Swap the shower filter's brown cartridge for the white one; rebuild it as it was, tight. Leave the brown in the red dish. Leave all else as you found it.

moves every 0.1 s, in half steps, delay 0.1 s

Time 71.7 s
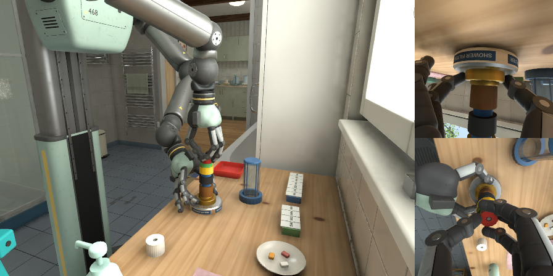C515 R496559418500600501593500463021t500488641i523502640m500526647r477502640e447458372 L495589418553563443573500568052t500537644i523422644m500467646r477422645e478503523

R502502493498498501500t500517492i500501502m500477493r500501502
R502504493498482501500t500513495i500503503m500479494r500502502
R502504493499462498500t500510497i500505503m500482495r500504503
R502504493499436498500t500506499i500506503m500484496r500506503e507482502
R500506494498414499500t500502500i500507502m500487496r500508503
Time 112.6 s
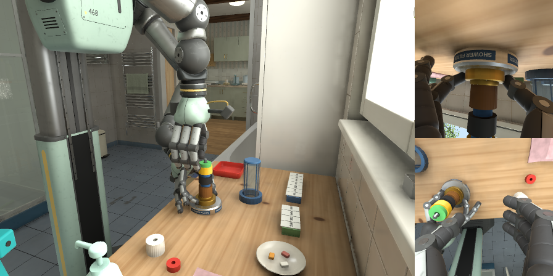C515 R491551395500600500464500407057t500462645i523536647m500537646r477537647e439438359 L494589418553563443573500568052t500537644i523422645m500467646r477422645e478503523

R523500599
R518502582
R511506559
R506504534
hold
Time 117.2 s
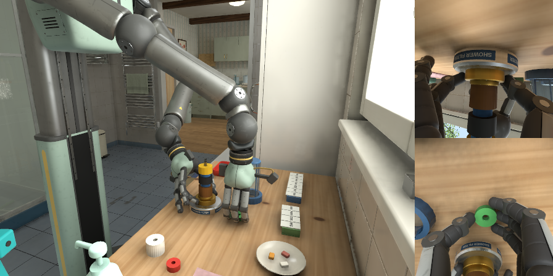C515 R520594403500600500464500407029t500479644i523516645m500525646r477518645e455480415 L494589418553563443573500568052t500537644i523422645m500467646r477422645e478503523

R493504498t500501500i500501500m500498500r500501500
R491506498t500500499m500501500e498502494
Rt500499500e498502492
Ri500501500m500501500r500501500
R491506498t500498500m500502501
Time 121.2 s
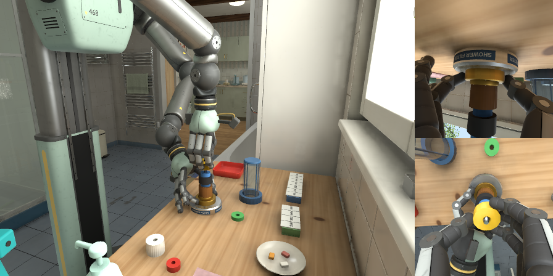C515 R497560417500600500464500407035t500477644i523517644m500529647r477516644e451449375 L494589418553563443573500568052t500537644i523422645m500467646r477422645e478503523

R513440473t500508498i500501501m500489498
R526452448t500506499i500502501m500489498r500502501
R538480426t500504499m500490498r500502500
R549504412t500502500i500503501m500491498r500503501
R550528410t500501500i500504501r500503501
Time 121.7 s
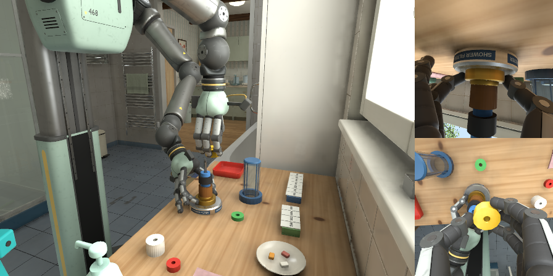C515 R504550404500600500464500407035t500477644i523518645m500530647r477518645e449440371 L494589418553563443573500568052t500537644i523422645m500467646r477422645e478503523

R546546417m500492499r500503501
R538566432t500501500m500493499
R530582447i500502500r500502500
R518596463t500502499i500501500m500493498
R510602478t500503499
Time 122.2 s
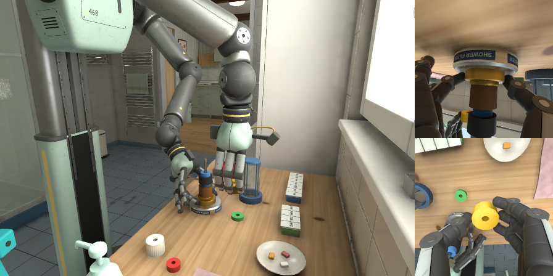C515 R514564386499600501464500407036t500474645i523522646m500528647r477521646e452451377 L494589418553563443573500568052t500537644i523422645m500467646r477422645e478503523

R503602491t500504499i500499500r500499500
R499594498t500508498i500498500m500492499r500498500
R496576501t500511497i500496499m500491498r500496499
R497552503i500497499
R499522504t500508498
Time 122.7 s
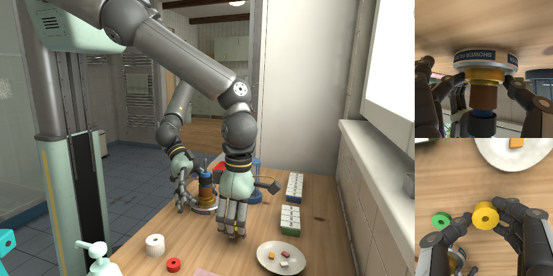C515 R515591382499600501464500407035t500475645i523520646m500528647r477520646e454475398 L494589418553563443573500568052t500537644i523422645m500467646r477422645e478503523

Rt500505499i500501500m500491498r500501500
R496500501t500503499m500491498
Rt500502500i500502501m500492499r500502501
Rr500502501
Rm500494499
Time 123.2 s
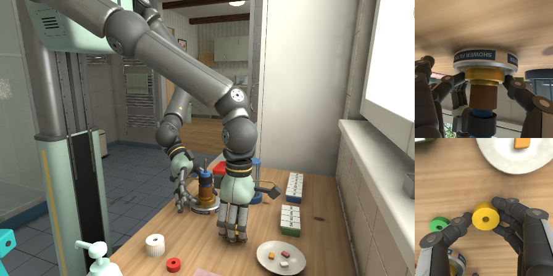C515 R516593383500600500464500407036t500475645i523521646m500528647r477520646e453480404 L494589418553563443573500568052t500537644i523422645m500467646r477422645e478503523

Rt500501500i500499500m500498500r500499500
R492500502t500501500i500499499m500501500r500499499e500496494
Rt500500499i500500499r500500499e500496494
Rt500499500m500501500
Ri500502500m500501500r500502500
R494496500t500497500i500504500m500503500r500504500
R494476500t500492500i500509501m500507500r500509501
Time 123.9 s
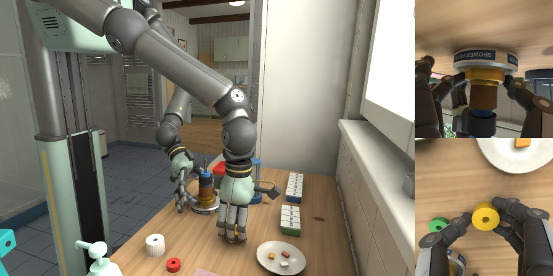C515 R516593383500600500464500407039t500474645i523521645m500530647r477520645e453479403 L495589418553563443573500568052t500537644i523422645m500467646r477422645e478503523

R494450500t500489500i500512501m500511500r500512501
R496420501t500491500i500511501m500507500r500511501
R495402504m500502499
R492398509m500498499r500504500
R488400516t500499500m500497500
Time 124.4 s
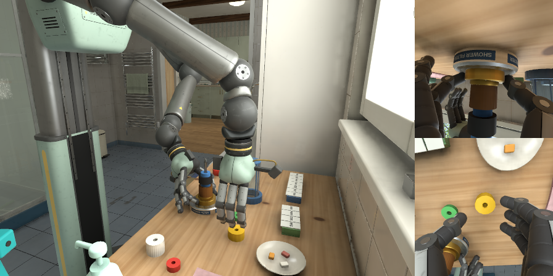C515 R516578383500600500464500407057t500464645i523533647m500539647r477533646e453463385 L495589418553563443573500568052t500537644i523422645m500467646r477422645e478503523

R483406528m500497500
R475414543m500498500
R466430560
R457452573
R452476583e501482498
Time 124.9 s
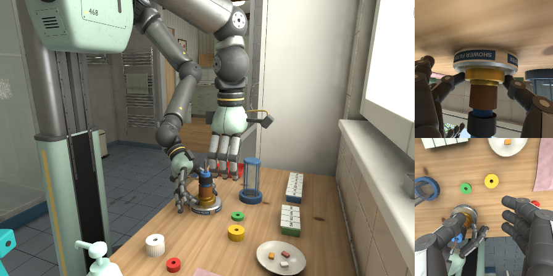C515 R512556390500600500464500407054t500463645i523534647m500535647r477535646e449446371 L495589418553563443573500568052t500537644i523422645m500467646r477422645e478503523

R451492588e506496507
R453506587e508510512
R455518580
R469534551
R486546523
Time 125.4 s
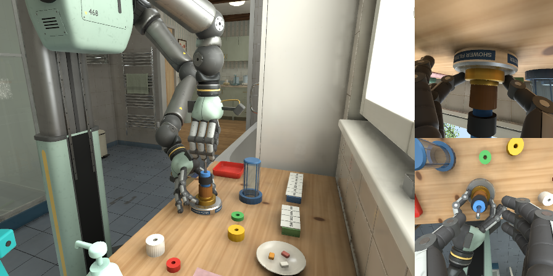C515 R498553414500600500464500407054t500463645i523534647m500535646r477535646e449445372 L494589418553563443573500568052t500537644i523422645m500467646r477422645e478503523

R497534505
R498514501
R498500501
hold
Rt500501500i500499500m500499500r500499500
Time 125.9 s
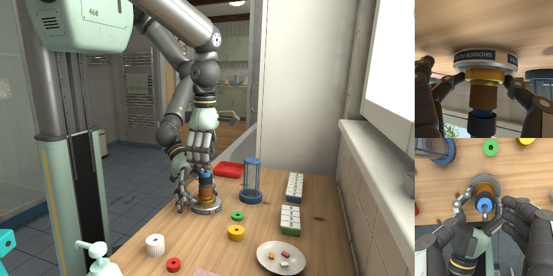C515 R496560417500600500464500407054t500463645i523534647m500535646r477535646e450450374 L494589418553563443573500568052t500537644i523422645m500467646r477422645e478503523

R500514500t500505500i500495500m500496500r500496500
R500532500t500508500i500492500m500492500r500492500
R498540501t500511500i500489500m500489500r500489500
R498536501t500512500i500488500m500488500r500488500
R498524501t500506500i500497500m500496500r500496500
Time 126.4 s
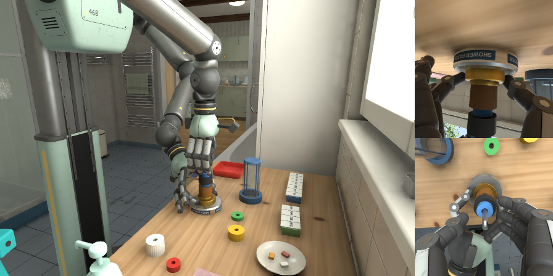C515 R497566417499600500464500407042t500469645i523528647m500529647r477529647e451453376 L494589418553563443573500568052t500537644i523422645m500467646r477422645e478503523

Rt500506498i500497499m500498499r500498499
Rt500502500i500498500m500499500r500499500
Rt500505500i500495500m500496500r500495500
Rr500496500
Rm500496500r500496500
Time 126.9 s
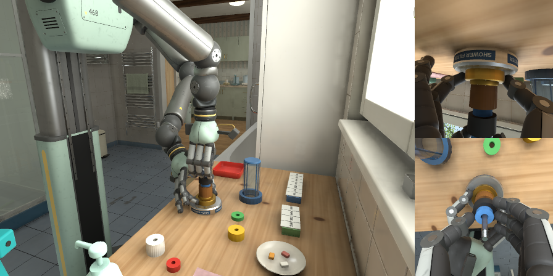C515 R497569417500600500464500407028t500477645i523521646m500523646r477522646e451455376 L495589418553563443573500568052t500537644i523422645m500467646r477422645e478503523

R498496501t500503499m500499500r500499500
Rt500508497i500497499m500496499r500498499
R500496500t500510496i500496498m500494498r500497499
R500496500
R498480501m500493498
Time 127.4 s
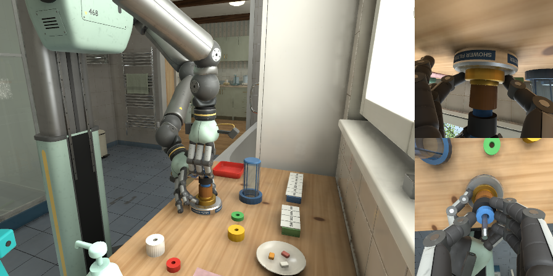C515 R497569417500600500464500407024t500481644i523516646m500523647r477518646e451455376 L495589418553563443573500568052t500537644i523422645m500467646r477422645e478503523

R498460499t500508497m500492497r500498499
R498440499t500510497i500497500m500489497r500497499
R499426498
R503432480
R507446454t500509497
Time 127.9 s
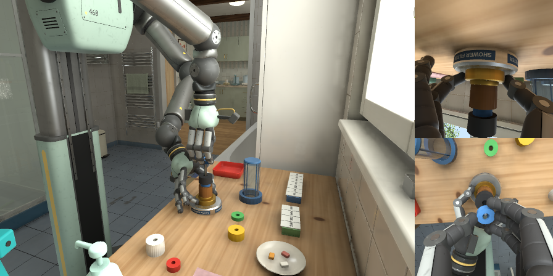C515 R497557417500600500464500407022t500483644i523513645m500522647r477514645e450448373 L495589418553563443573500568052t500537644i523422645m500467646r477422645e478503523

R511476432t500505499i500500501m500492498r500500501
R514506414t500502500i500502501m500493498r500501501
R513536419t500501500i500503501r500502501
R514558427t500501500m500494499r500503501
R510576443t500501500i500503501m500495499
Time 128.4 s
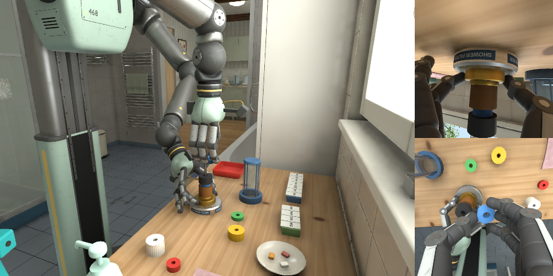C515 R500554399499600501464500407023t500482645i523513646m500523647r477514645e445445366 L494589418553563443573500568052t500537644i523422645m500467646r477422645e478503523

R507586460t500501500
R503592476t500501500m500496499
R500596487t500500499r500501500
R499592496i500501500
R498586501r500501500
